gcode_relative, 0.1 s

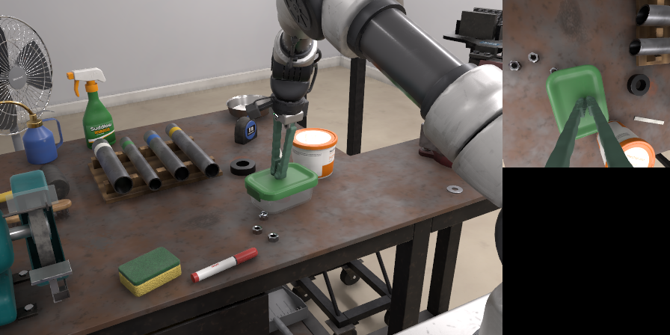R 728 -59 73, 20 2 -98, 97 12 20, 0. Camera -186 434 593, 81 -38 -44, -44 -90 -4

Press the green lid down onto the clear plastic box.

G91 G1 X-0.4 Y-0.1 Z3.4
